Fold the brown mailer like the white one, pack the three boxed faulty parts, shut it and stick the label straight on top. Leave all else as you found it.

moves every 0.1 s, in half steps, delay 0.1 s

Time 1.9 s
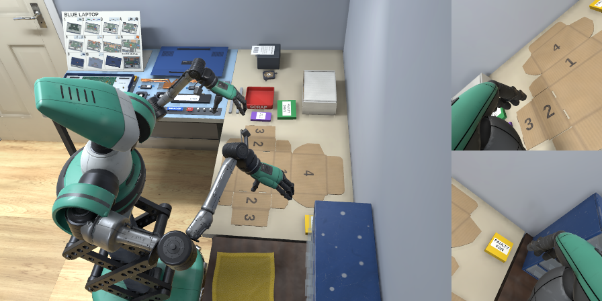C546 R515788474500600500599500486096t515488623i521606624m504606625r487607622l472604602e447764407 L479794579501600501401501514096t515512623i521394624m504394625r487393622l472396602e398806599

hold
R498492499e499484497 L498492499
R498476499e493452495 L498478499e501484498
R498458499501500498500e487424495 L497460501501500498500e499466496
R497444501e484412499 L497448501e499454497
R496442501e485416501 L498442499e504448501
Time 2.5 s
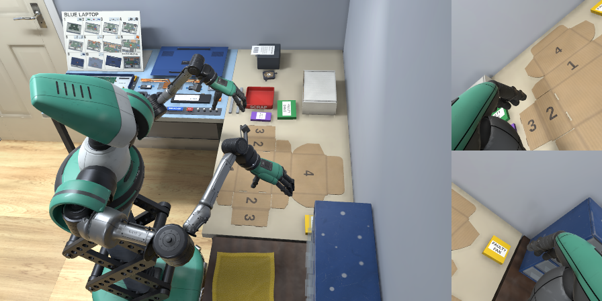C546 R515780474501600500599499486096t515488623i521606624m504606625r487607622l472604602e445751406 L479787579501600501401501514096t515512623i521394624m504394625r487393622l472396602e399800599

R498448499e486424504 L500446500e503448503
R503458499e488434504 L503456499e498452499
R503464499e488438504 L503462499e494456498
R502470501499500502500e488442504 L501470498e491460495
Re492458504 L500484500499500502500e491474495
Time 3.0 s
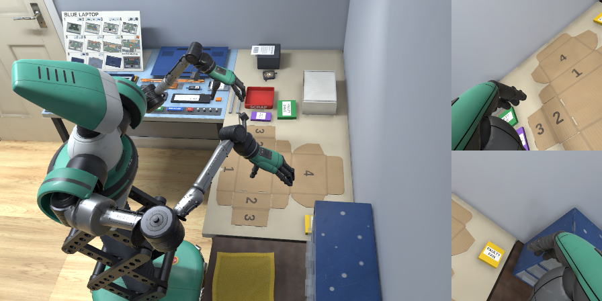C546 R515768474501600500599499486096t515488623i521606624m504606625r487607622l472604602e442733407 L479775579501600501401501514096t515512623i521394624m504394625r487393622l472396602e399787599

R500498500
hold
hold
hold
hold
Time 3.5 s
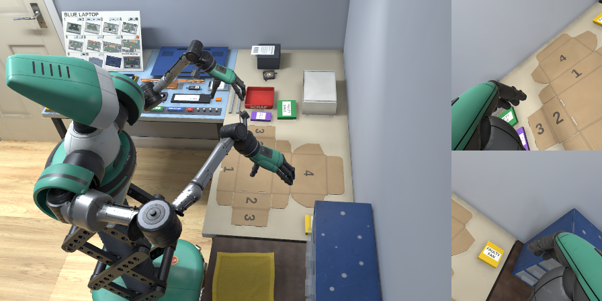C546 R515769474500600500599500486096t515488623i521606624m504606625r487607622l472604602e441731407 L479775579500600500401500514096t515512623i521394624m504394625r487393622l472396602e398786599

E488503
E462510
E433517
E415522
E419521
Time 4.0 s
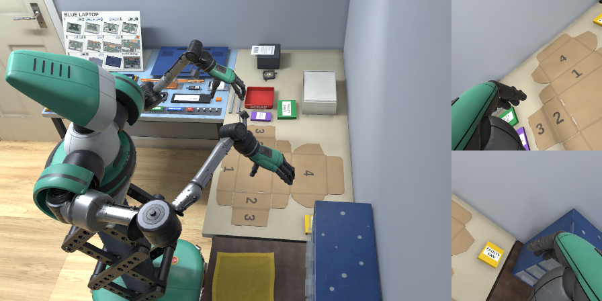C546 R515768474500600500599500486096t515488623i521606624m504606625r487607622l472604602e441731407 L479775579500600500401500514096t515512623i521394624m504394625r487393622l472396602e398786599

E444515
hold
hold
hold
hold
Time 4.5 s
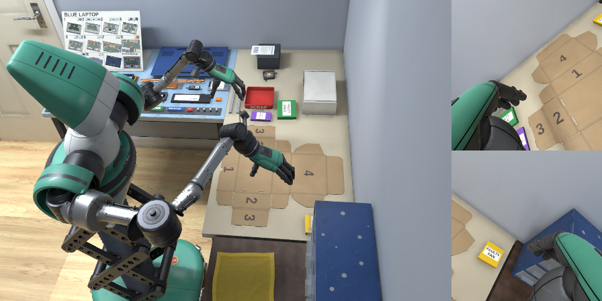C546 R515768474500600500599500486096t515488623i521606624m504606625r487607622l472604602e441731407 L479775579500600500401500514096t515512623i521394624m504394625r487393622l472396602e398786599

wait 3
B500505502
B500515505
B500526509
B500535513
B500543516
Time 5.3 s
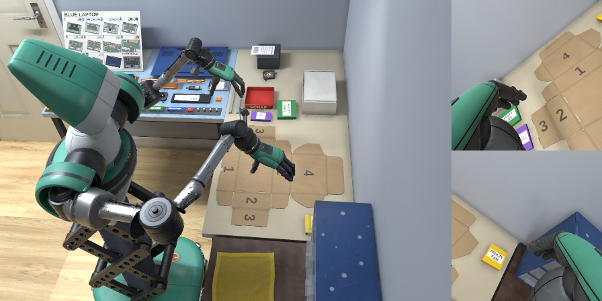C546 R516768482500600500599500487096t515488623i521606624m504606625r487607622l472604602e444731418 L478774587500600501401500512096t515512623i521394624m504394625r487393622l472396602e397786608

B500549518
B500553519
B500553519
B500552518
B500548517
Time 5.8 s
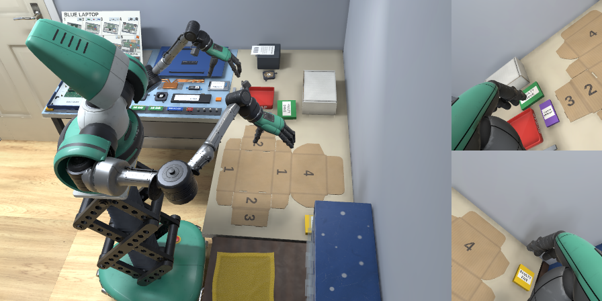C546 R520768522500600499600500495096t515488623i521606624m504606625r487607622l472604602e452731449 L475775624500600500400500505096t515512623i521394624m504394625r487393622l472396602e392786636

B501543516
B501534513
B500525509
B500514505
hold
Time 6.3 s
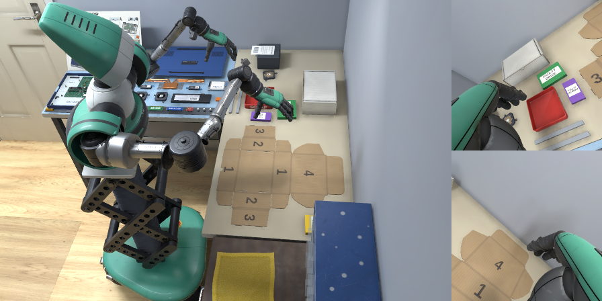C546 R520768545500600499600500499096t515488623i521606624m504606625r487607622l472604602e456731469 L472775644500600500400500501096t515512623i521394624m504394625r487393622l472396602e388786653

hold
hold
hold
hold
hold
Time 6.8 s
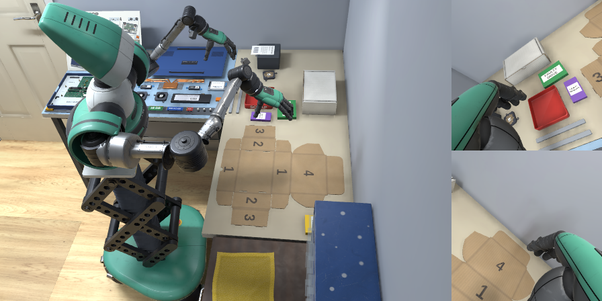C546 R520768544500600500600500499096t515488623i521606624m504606625r487607622l472604602e456731468 L471775643500600501400500501096t515512623i521394624m504394625r487393622l472396602e388786653

hold
hold
hold
hold
R499500490528510508500 L517522481500502502500
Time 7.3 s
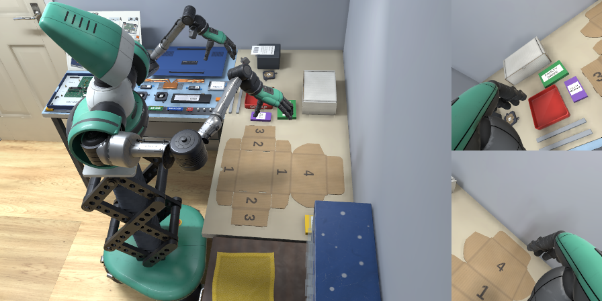C546 R520768544500600500600500499096t515488623i521606624m504606625r487607622l472604602e456731469 L471775643500600501400500501096t515512623i521394624m504394625r487393622l472396602e388786653

R497500478553518517500 L534544462
R496502466567526522500 L543554449500504502500
R494504464569530524500 L543552447500504502500
R492508461572536531500 L541552450500504502500
R492510463578540537500 L541554452500502502500
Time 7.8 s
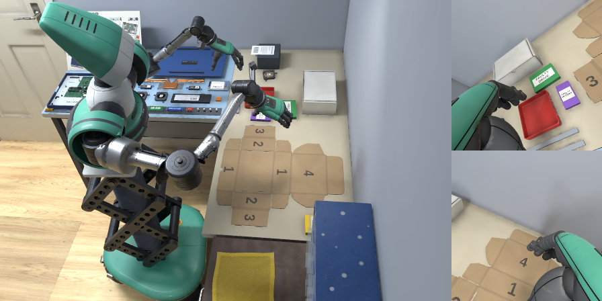C546 R519769539489584553595524482096t515488623i521606624m504606625r487607622l472604602e449743451 L481787632498600501400498504096t515512623i521394624m504394625r487393622l472396602e391786652

R490514463580544541500 L541554452500502502500
R488516463579546545500 L543554451500504502500
R488518465579548549500 L543554449500504502500
R488522467581548553500 L541554449500504502500
R486524471581546557500 L541552451500504502500
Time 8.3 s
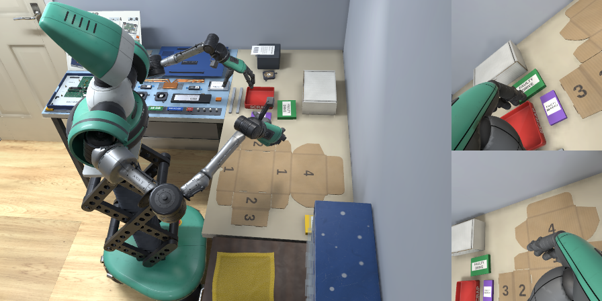C546 R516771532499523597566573483096t515488623i521606624m504606625r487607622l472604602e435758436 L492802620495600501400495507096t515512623i521394624m504394625r487393622l472396602e399788649

R482524473580546559500 L541552452500504502500
R482524475580546561500 L543554451
R481526477580544563500 L541554451500502502500
R481526479580542565500 L541552451500504502500
R481526479580540567500 L541552452500504502500
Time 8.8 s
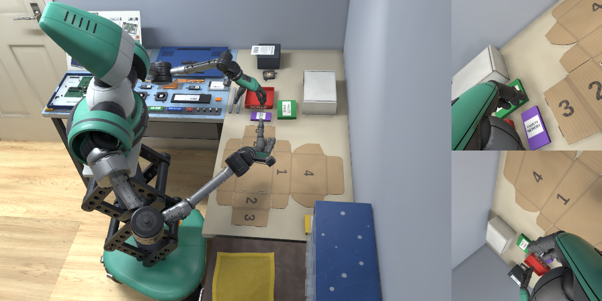C546 R514775526538469587522594524096t515488623i521606624m504606625r487607622l472604602e419768428 L502814608492600501401492509096t515512623i521394624m504394625r487393622l472396602e409793640

R481524481578538567500 L543554453500504502500
R483522483576536567500 L543554451
R483522483572536567500 L541554451500504500500
R483524483570536565500 L539550454500504500500
R483522483570534565500 L524532471
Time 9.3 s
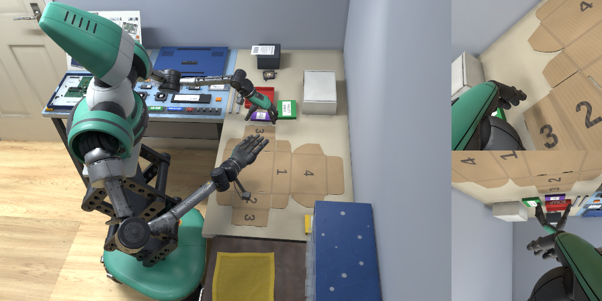C546 R511781519584463539490561579096t515488623i521606624m504606625r487607622l472604602e408774426 L513828596490599502401490513096t515512623i521394624m504394625r487393622l472396602e418796629

R485522483570534563500 L509510491500500500500
R487522481566534562500
R487524481564534560500
R491526477562534560500 L500500500
R491528477560536558500
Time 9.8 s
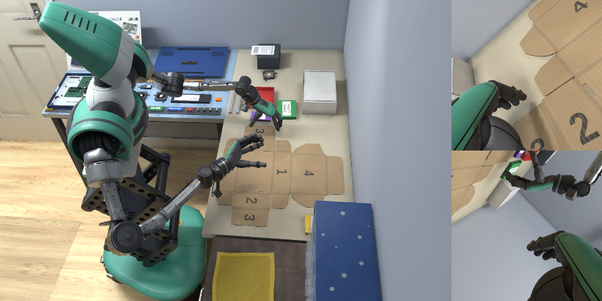C546 R509789511599511496504494600096t515488623i521606624m504606625r487607622l472604602e403778427 L515831594490599502401489513096t515512623i521394624m504394625r487393622l472396602e419796628

R493530478558538558500
R493532478559540556500
R494534476557542556500
R496536474555544556500
R498538474553546553500
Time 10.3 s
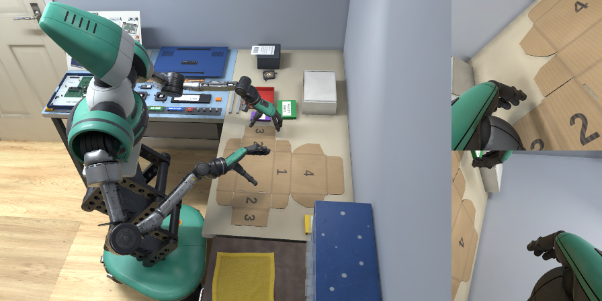C546 R506800505575564484550460576096t515488623i521606624m504606625r487607622l472604602e401783430 L515831593490599502401490513096t515512623i521394624m504394625r487393622l472396602e419796628

R498540472551548553500
R498544472547550553500
R498546472545554555500
R498550470543558555500
R498552470539558555500
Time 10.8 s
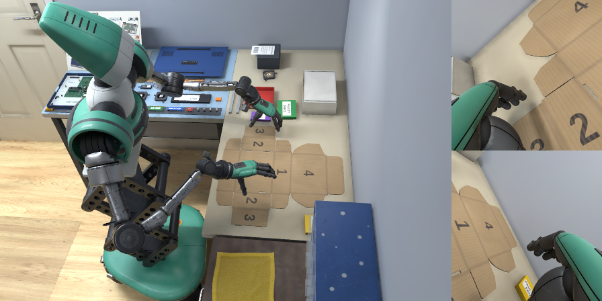C546 R504812498534594494590469531096t515488623i521606624m504606625r487607622l472604602e404791439 L515831593490599502401490513096t515512623i521394624m504394625r487393622l472396602e419796628

R498552472525550548500
R500550476511540541500
R497548480500530534500
R497542484492520526500
R497536484493512518500
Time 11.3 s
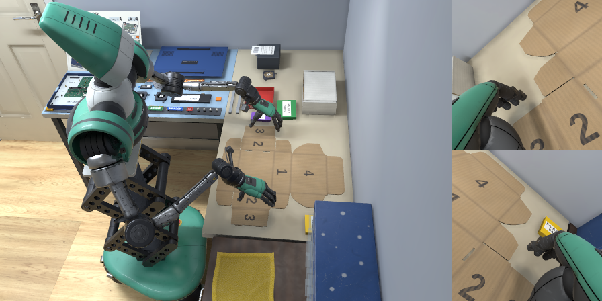C546 R502826492496600503600504492096t515488623i521606624m504606625r487607622l472604602e410796447 L515831593490599502401490513096t515512623i521394624m504394625r487393622l472396602e419796628

R497530486497506510500
R499518492500504504500
hold
R500500500
hold
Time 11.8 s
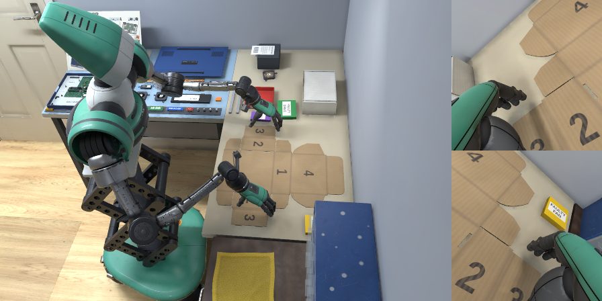C546 R502831490490599501599510487096t515488623i521606624m504606625r487607622l472604602e411796448 L515831593490599502401490513096t515512623i521394624m504394625r487393622l472396602e419796628

R500502500 L500502500
R500512502 L500512502
R500524504 L500524502
R502532504 L500530502
R502530504 L500528502
R500520502 L500520502
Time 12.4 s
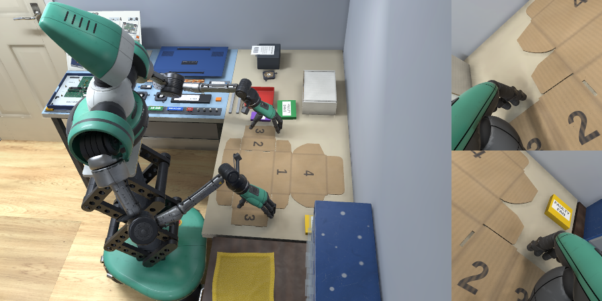C546 R502836491490599501599510487096t515488623i521606624m504606625r487607622l472604602e410797449 L515836594490599502401489513096t515512623i521394624m504394625r487393622l472396602e418797628

R500510502 L500510500
R500504500 L498504500
R498502500 L496502500
R486504501 L488502501
R476502502 L476504502
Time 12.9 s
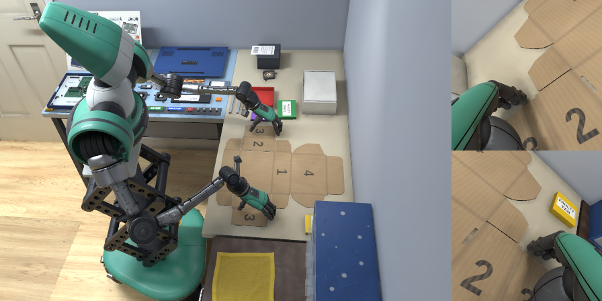C546 R502838491490600501599510487096t515488623i521606624m504607625r487607622l472604602e409798449 L515838594490599502401490513096t515512623i521394624m504393625r487393622l472396602e417797628

R468502504 L468502504
R466500504m500497501 L466502506m500503501
R466500504m500497501 L468500506
R468500504 L470500504m500503501
R468500504 L470502504m500503501
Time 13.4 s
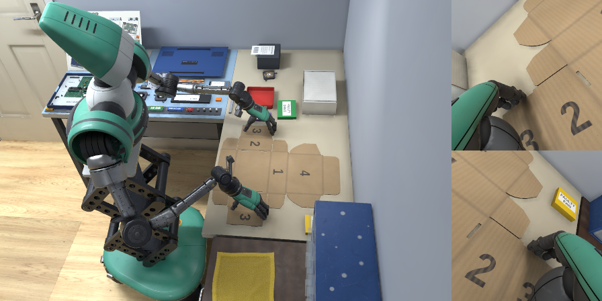C546 R493838492491600501599510487096t515488623i521606624m504607625r487607622l472604602e403798447 L507838595490600502401490513096t515512623i521394624m504392625r487393622l472396602e410798632

R468500504m500497500 L470502504m500504500
R468500504 L468500504
R470500504m500497500 L470500504
R480500503 L482500503m500503501
L494500502m500501501
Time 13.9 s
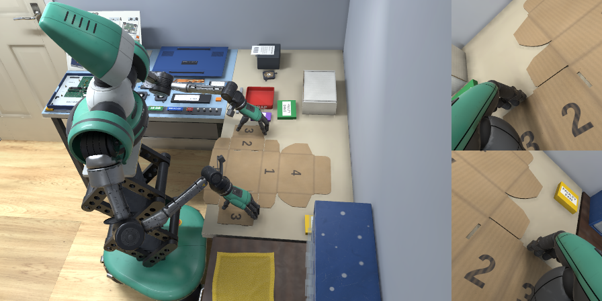C546 R486838493490600501599510487096t515488623i521606624m504606625r487607622l472604602e398798444 L500838596490599502401490513096t515512623i521394624m504395625r487393622l472396602e404799635

hold
Rm500499501
R502496500500498502500m500500501 L498496500
R506474502502488502500 L497474492498502496500
R512454503506476502500m500501500 L491450481497504490500m500499500
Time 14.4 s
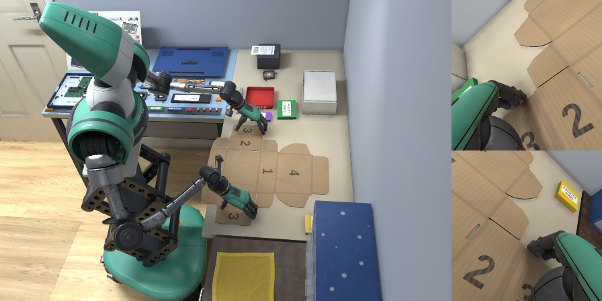C546 R486838493489599501599511488096t515488623i521606624m504605626r487607622l472604602e398797444 L499838596490599502401490513096t515512623i521394624m504395626r487393622l472396602e404798635

R518460505510460505500 L470448464492510475500
R517482509512446507500m500501499 L447464447488516463500
R519494511514440507500 L434474438487518457500
R523494511516440507500 L430476435487520455500
R529496512516438507500 L428476435487520455500
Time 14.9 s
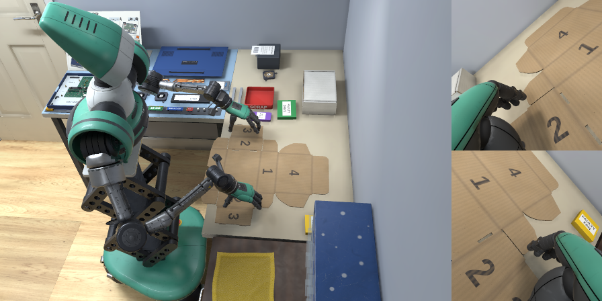C546 R490831495484599504594514530096t515488623i521606624m504606625r487607622l472604602e406792440 L490827584517598493405518524096t515512623i521394624m504394626r487393622l472396602e385799639

R533498514516438507500 L426478437485520457500
R535500514516438507500 L426480439485520457500
R537500516516438507500 L426484441485520457500
R541500519514438507500 L428492437483522457500
R543502521514440505500 L430504435478524461500
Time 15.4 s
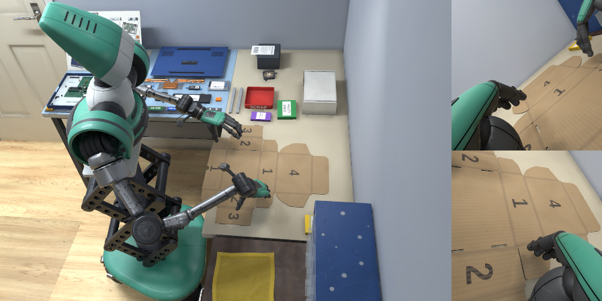C546 R500831500473596504558512580096t515488623i521606624m504606625r487607622l472604602e423789447 L470821566553581473428559536096t515512623i521394624m504394626r487393622l472396602e358795635

R545502523514442505500 L432514434474526462500
R543506525512446505500 L432520434472528462500
R536520526508454504500 L432522436474530462500
R529534524506462502500 L436526440474528464500
R515538513502478500500 L457544449476520468500
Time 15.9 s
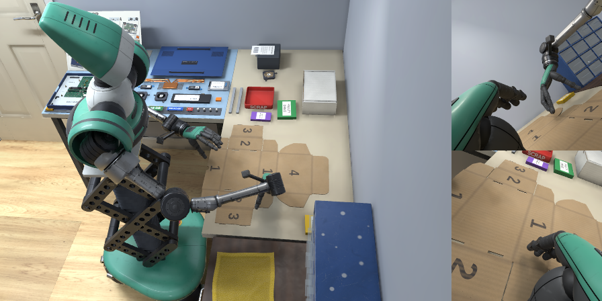C546 R509835506468595500517506598096t515488623i521606624m504606625r487607622l472604602e443780467 L454825548565551444460586533096t515512623i521394624m504394626r487393622l472396602e350794630

R506532502 L480558463479512477500
R500522496 L493542478487506487500
hold
L500504498500502500500
Rm499500501r497499501
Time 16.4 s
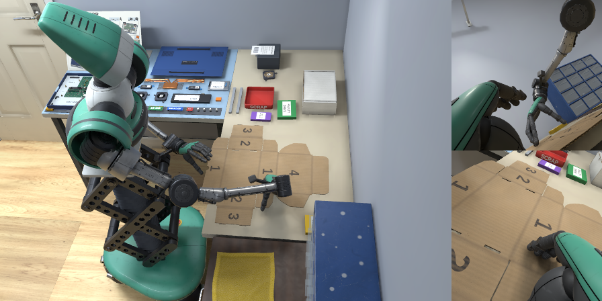C546 R510838507470595500513504599096t515488623i521606624m505606625r490607621l472604602e445778470 L451832543567538436473593526096t515512623i521394624m504394626r487393622l472396602e354799624

hold
Rr496500501
Rr496500500
Rr496500500 L504498500
Rr495500500
L504500502
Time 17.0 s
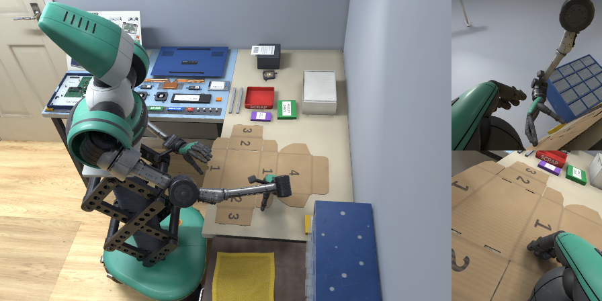C546 R510838507470595501513503599096t515488623i521606624m504606625r488607622l472604602e444779470 L451832543566538436473593526096t515512623i521394624m504394626r487393622l472396602e354799624

Rm499501500
hold
hold
L522500495
Rm499502500 L543500491
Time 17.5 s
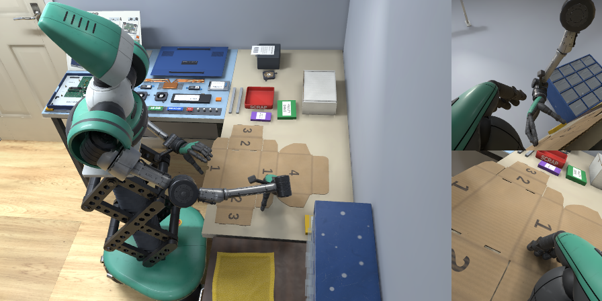C546 R510837507470595501513503599096t515488623i521606624m504606625r488607621l472604602e444779470 L454832542566538435473593526096t515512623i521394624m504394626r487393622l472396602e355800624

Rr496499500 L545500491
L534494494
L522472497
L518446497
L526420496t498496501
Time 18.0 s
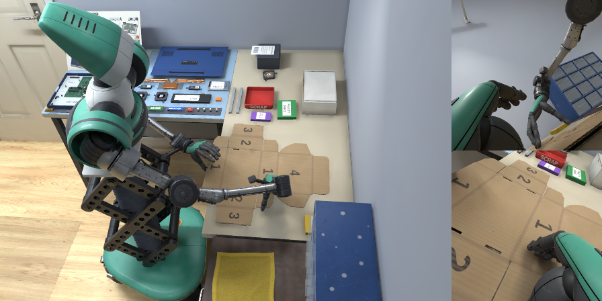C546 R510837507470595501513504599096t515488623i521606624m503607625r486607621l472604602e444779470 L460825541566539436472592526096t517517621i521394624m504394626r487393622l472396602e359802624

R496514498496500504500 L540404495t497494502
Rm501501500r499498501 L553398493t496493502
L557402494
R496514498 L559410492t498495501
Rr499498501 L561420492
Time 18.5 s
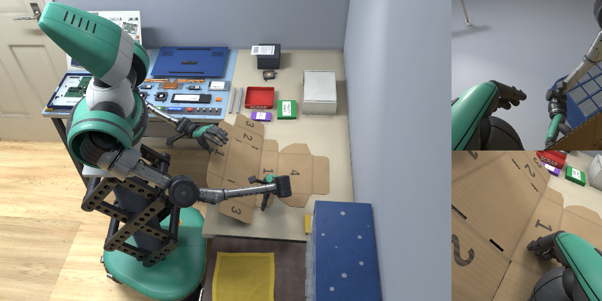C546 R511837507470595501513503599096t515488623i521606624m504607625r486607621l472604602e444779470 L473801539566538436472592526096t514511623i521394624m504394626r487393622l472396602e369802629

L567428490
Rr500498501 L573436491t499498501
Rm500501501 L581444489t500498501
Rr500498501 L585454489
L587464489
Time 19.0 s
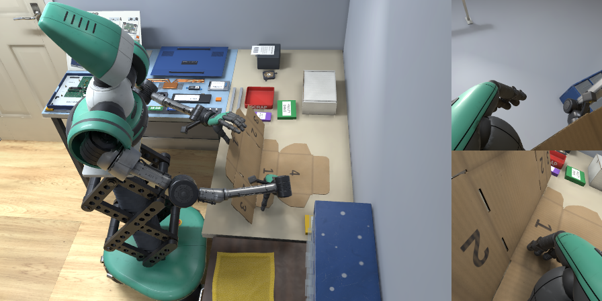C546 R511837507470596501513503599096t515488623i521606624m504607625r487607622l472604602e444779470 L492786536566538436472592526096t515512623i521394624m504394626r487393622l472396602e391804630

Rm500500501 L587472487
Rr500498501 L589484488
L589494488
L577498489
L553498493
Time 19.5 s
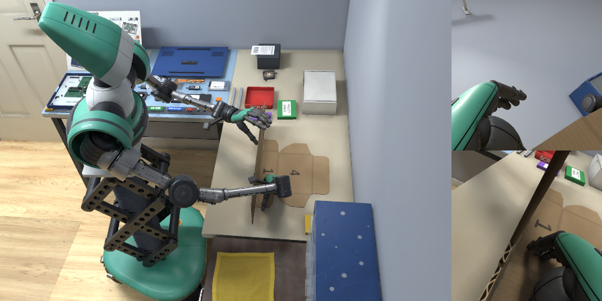C546 R511837507470596501513503599096t515488623i521606624m505606626r487607622l472604602e444779469 L512783534566538436472592526096t515511623i521394624m504394626r487393622l472396602e412800626

Rm499501500 L506498500t500498500
L461498508t500499500
L423498513
Rm498500500 L403500516
L397516520t499500500
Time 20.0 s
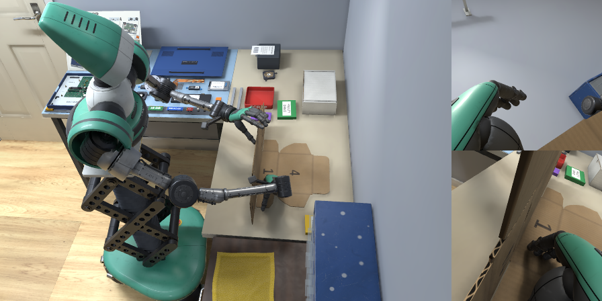C546 R511838507470596501514503599096t515488623i521606624m504607626r487607622l472604602e444779469 L501783535566538436472592526096t516511623i521394624m504394626r487393622l472396602e403802629

L398534524
Rm499500499 L402544526t499500499
R494508500494500504500 L406544526
R485484511494500496500r501497500 L426544525t500501500
R474458526495500488500 L450544523
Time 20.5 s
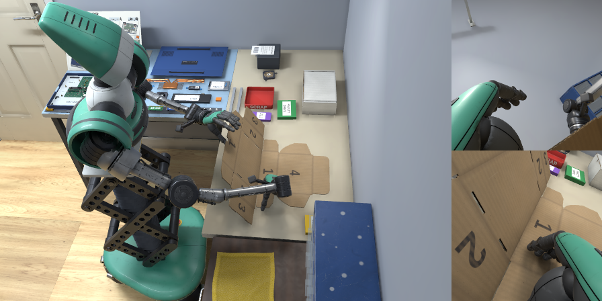C546 R510837508472596500514504599096t515488623i521606624m503607625r487606622l472604602e443780468 L477793542567538436472593526096t515511623i521394624m504394626r487393622l472396602e375802633

R461450546497504482500m501500500r501500500 L463542522
R452460561499506480500r500502500 L464540524
R447472571501508480500 L464540524
R449478571501506480500 L464540524
R450496561499500478500 L466542524e460486499
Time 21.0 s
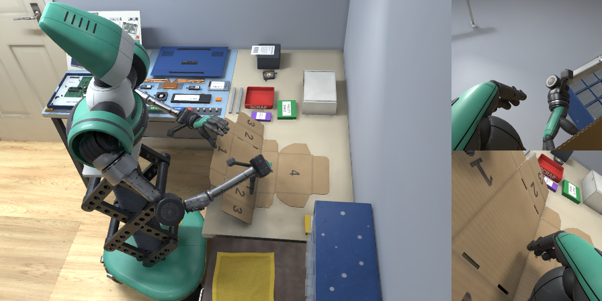C546 R499827523490599500519502598096t515488623i521606624m504607625r488606622l472604602e430790459 L468803548566538436473593526096t515512623i521394624m504394626r487393622l472396602e364797635

R457516549499494478500 L466544524
R472542528501494486500 L464554528
R489554511 L464564534
R498552502 L466574538
R500540500 L468576534
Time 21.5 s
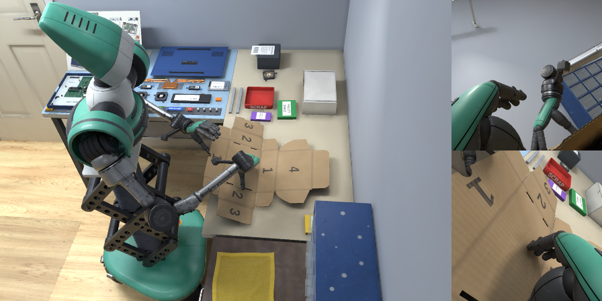C546 R493836530500600500516500599096t515488623i521606624m504607625r488606622l472604602e424795459 L459818556566538435473593526096t515512623i521394624m504394626r487393622l472396602e356794635

R500528498 L474580528
R500522498 L483578521
R500514498 L491552511
Rm499500501
hold
